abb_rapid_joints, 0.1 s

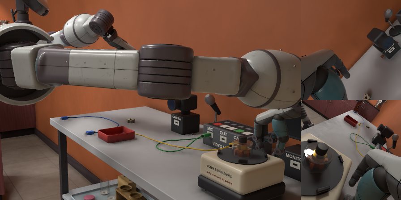R joints 126 72 -104 67 132 -87 -97, 674 -618 104, 0 0 -100, 3 100 0, 10, tips 22 36 151, 23 80 153, 9 54 88. L joints 122 49 -74 130 61 -105 62, 628 160 276, 5 27 -96, -100 9 -2, 62, tips 22 1 153, 21 -109 155, 9 -54 93. Torso joints 402. Base. Camera -202 -1279 462, 55 81 -19, 83 -56 0
T_ROB_R: MoveAbsJ [126.2,72.2,-104.1,67.2,131.8,-87.1,-97.2], vmax, fine, tool0;
T_ROB_R: g_MoveTo 10.3;
T_ROB_R: Set_thumb [22.5,36.3,151.1];
T_ROB_R: Set_index [23.5,79.9,152.7];
T_ROB_R: Set_middle [8.5,54.1,88.3];
T_ROB_L: MoveAbsJ [122.5,49.1,-73.8,130.3,61.0,-104.5,62.5], vmax, fine, tool0;
T_ROB_L: g_MoveTo 61.7;
T_ROB_L: Set_thumb [21.8,0.5,153.2];
T_ROB_L: Set_index [21.5,-108.6,154.5];
T_ROB_L: Set_middle [8.8,-54.5,92.7];
Set_torso [402.0];
Set_base [0.0,0.0,0.0];

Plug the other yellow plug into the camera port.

T_ROB_R: MoveAbsJ [129.9,72.5,-102.9,67.8,130.7,-89.6,-93.8], vmax, fine, tool0;
T_ROB_R: g_MoveTo 30.1;
T_ROB_R: Set_thumb [21.6,22.6,153.1];
T_ROB_R: Set_index [21.6,92.9,154.2];
T_ROB_R: Set_middle [8.5,54.1,92.1];
T_ROB_L: MoveAbsJ [128.4,44.8,-90.4,131.9,55.3,-106.0,72.0], vmax, fine, tool0;
T_ROB_L: g_MoveTo 47.6;
T_ROB_L: Set_thumb [21.8,-9.9,153.2];
T_ROB_L: Set_index [21.5,-98.5,154.5];
T_ROB_L: Set_middle [8.9,-54.5,92.6];
Set_torso [399.6];
Set_base [0.2,-0.1,0.0];
